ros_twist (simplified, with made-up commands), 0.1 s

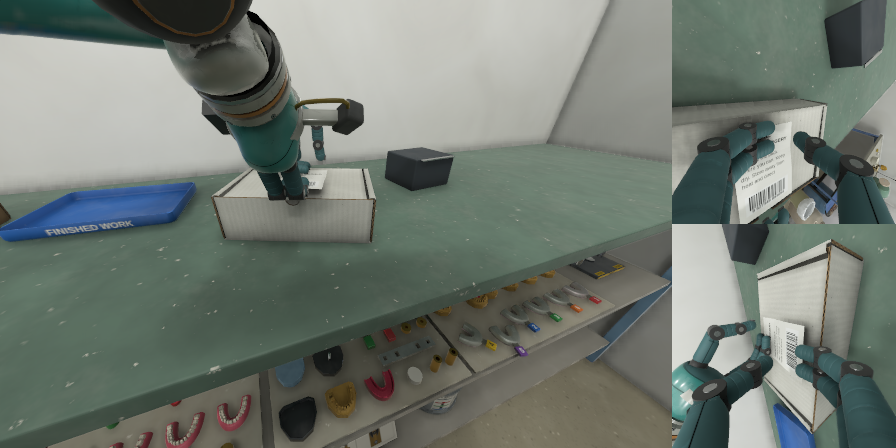R 503 59 975, 80 -2 -60, -60 -2 -80, 24, tips 0 -21 145, 12 20 146, -12 20 147. L 611 48 959, 1 -59 -81, -6 -81 59, 19, tips 0 19 145, 12 -18 146, -12 -18 146. Base. Head 0 30. Camera 198 0 1061, 87 0 -50, 0 -100 0

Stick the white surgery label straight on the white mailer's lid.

right_twist: {linear: {x: -0.050, y: -0.002, z: 0.004}, angular: {x: 0.00, y: 0.03, z: 0.01}}
right_gripper: {position: 0.024}
right_thumb: {thumb_x: 0.000, thumb_y: 0.000, thumb_z: 0.000}
right_index: {index_x: 0.000, index_y: 0.000, index_z: 0.000}
right_middle: {middle_x: 0.000, middle_y: 0.000, middle_z: 0.000}
left_twist: {linear: {x: 0.000, y: 0.000, z: 0.000}, angular: {x: 0.00, y: 0.00, z: 0.00}}
left_gripper: {position: 0.031}
left_thumb: {thumb_x: 0.000, thumb_y: 0.000, thumb_z: 0.000}
left_index: {index_x: 0.000, index_y: 0.000, index_z: 0.000}
left_middle: {middle_x: 0.000, middle_y: 0.000, middle_z: 0.000}
cmd_vel: {linear: {x: 0.000, y: 0.000}, angular: {z: 0.00}}
head: {pan: 0.00, tilt: 0.00}
